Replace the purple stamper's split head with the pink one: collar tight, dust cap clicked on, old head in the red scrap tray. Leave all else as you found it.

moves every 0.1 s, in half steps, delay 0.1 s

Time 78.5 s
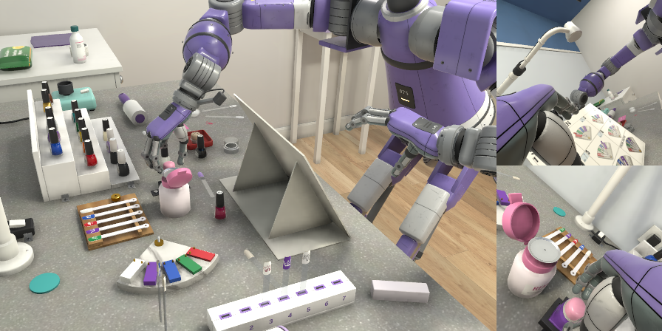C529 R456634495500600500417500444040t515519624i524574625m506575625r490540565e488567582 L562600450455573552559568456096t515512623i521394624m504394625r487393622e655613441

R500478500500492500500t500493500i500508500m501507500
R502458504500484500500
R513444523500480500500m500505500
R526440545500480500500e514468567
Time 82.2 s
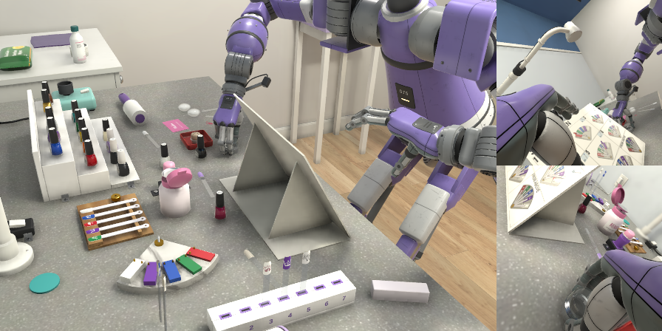C529 R491649547500600500466500406035t515523624i523573626m506574625r490541559e518568634 L562600450455573552559568456096t515512623i521394624m504394625r487393622e655613441

R500470500
R498442498
R491420489t501516496r500501499
R479412474500498500500
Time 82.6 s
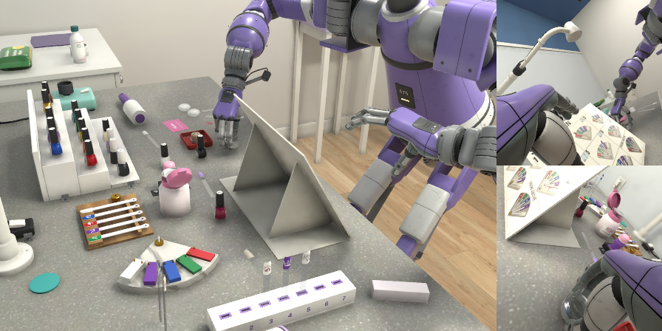C529 R491643547500600500466500406035t515523624i523572626m506574625r490542557e520568636 L562600450455573552559568456096t515512623i521394624m504394625r487393622e655613441

R460428453
R441450435
R432474424500498500500
R430490420e428482420 Le500500500
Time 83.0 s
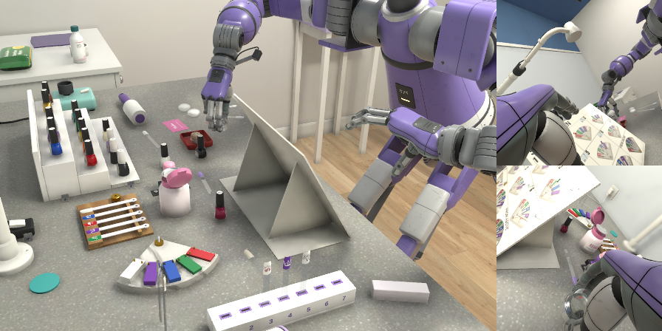C529 R483627537500600500467500406035t515523624i523572626m506574625r490543556e513566630 L562600450455573552559568456096t515512623i521394624m504394625r487393622e655613441

R430496420
R425496419
R430500420
R428500420500498502500
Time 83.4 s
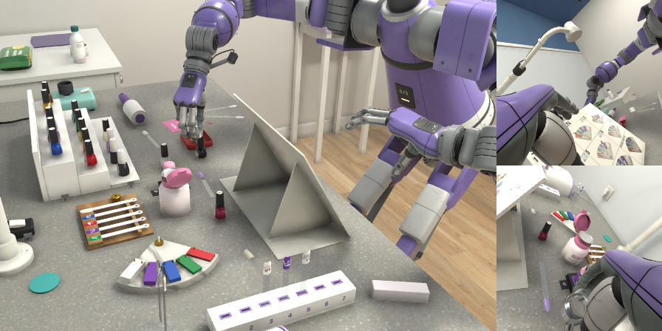C529 R467625520501600500468500405035t515523624i523573626m506574625r490543556e499563612 L562600450455573552559568456096t515512623i521394624m504394625r487393622e655613441

R432500426e465498412
R437500429e471500411
R449498444498500502500e481502430
R461500459
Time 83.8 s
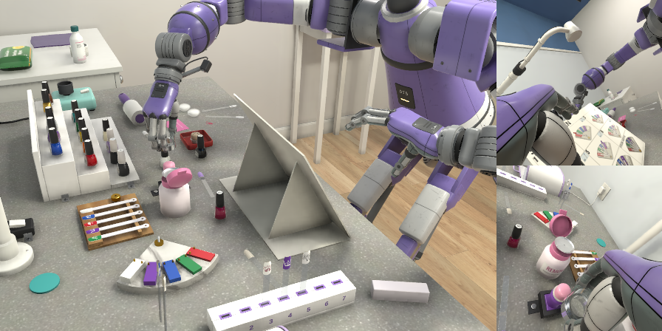C529 R453625503501600501469501405035t515523624i523572626m506574625r490543556e490563592 L562600450455573552559568456096t515512623i521394624m504394625r487393622e655613441

R479502478
R493502495
hold
hold
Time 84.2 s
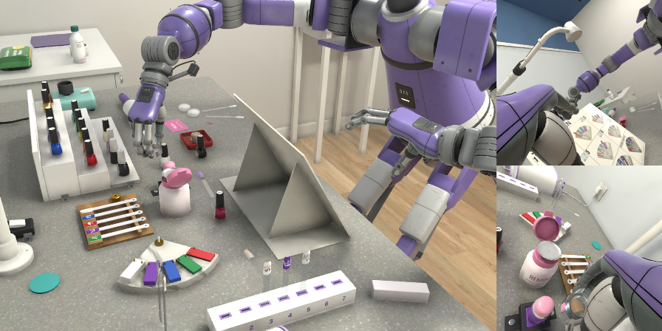C529 R448625497500600500469500405035t515523624i523572626m506574625r490543556e489564585 L562600450455573552559568456096t515512623i521394624m504394625r487393622e655613441

R520506496
R539512491
R543514489
R535516492
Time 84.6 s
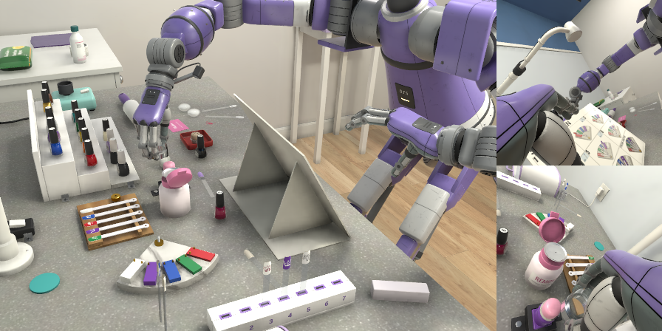C529 R452626497500600500469500405035t515523624i523572626m506574625r490543556e489564586 L562600450455573552559568456096t515512623i521394624m504394625r487393622e655613441

R520522496
R506524499
R500524500
R500522500
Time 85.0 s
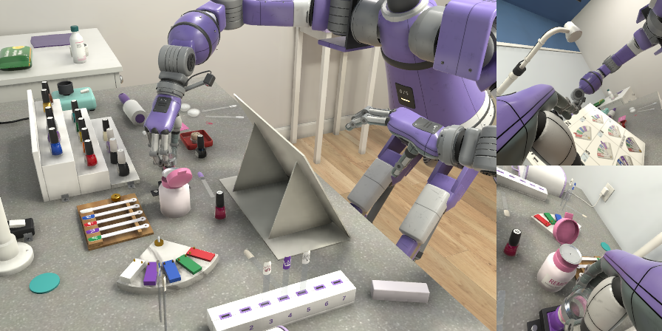C529 R456631496500600500469500405035t515523624i523572626m506574625r490543556e489565586 L562600450455573552559568456096t515512623i521394624m504394625r487393622e655613441

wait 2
R500500500
hold
R500502500
R500504500
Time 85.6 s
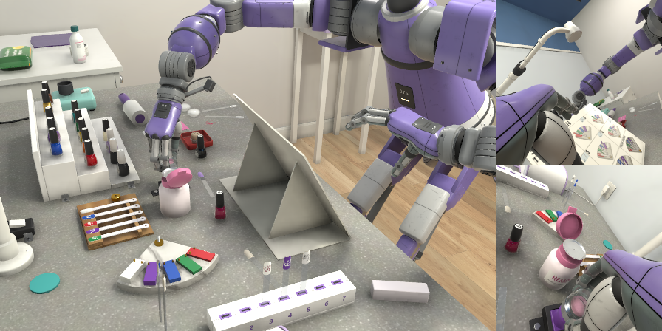C529 R456634495500600500469500405035t515523624i523572626m506574625r490543556e489566586 L562600450455573552559568456096t515512623i521394624m504394625r487393622e655613441

R500508500e500498498
R500510500e500500498
R498508500e500502498
Re500500498
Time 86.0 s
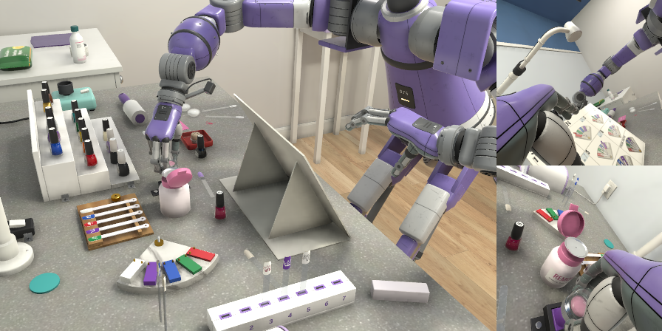C529 R456635495500600500469500405035t515523624i523573626m506574625r490543556e489566585 L562600450455573552559568456096t515512623i521394624m504394625r487393622e655613441

R500500500
hold
hold
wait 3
R498500498500526500500
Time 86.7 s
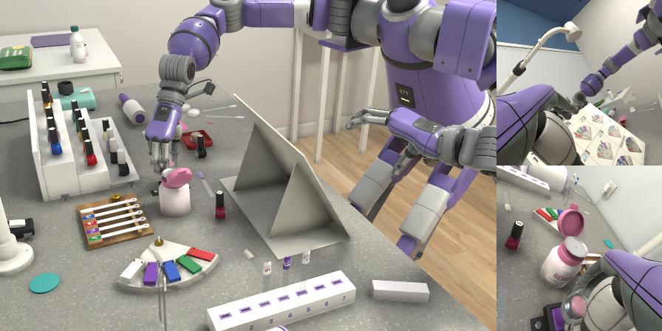C529 R456635495500600500469500405035t515523624i523573626m506574625r490543556e489566585 L562600450455573552559568456096t515512623i521394624m504394625r487393622e655613441

R498502498502554498500t502516496
R500502500502570498500e499500494
R500502500500578500500
R498502500500586502500
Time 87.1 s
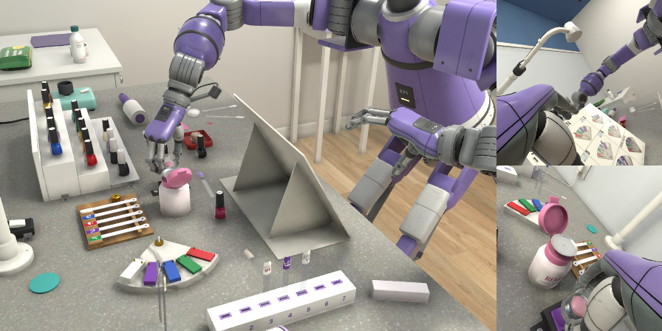C529 R456635495501600501440501420035t515523624i523573626m507574625r490543556e489565584 L562600450455573552559568456096t515512623i521394624m504394625r487393622e655613441

R498502500500592502500
R500502498500594500500e496506434
R500502498500596500500
R498502500502596500500
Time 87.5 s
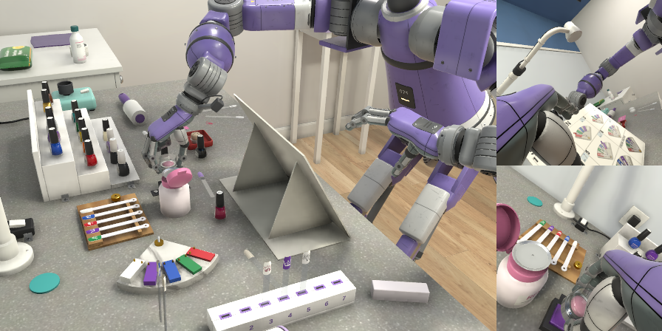C529 R456635495500600500406500466035t515523624i523572626m507574625r490543556e488567575 L562600450455573552559568456096t515512623i521394624m504394625r487393622e655613441

R500502500502594500500e509510410
R500502500502596500500
R500502500502596500500
R500502500502596500500e526520414
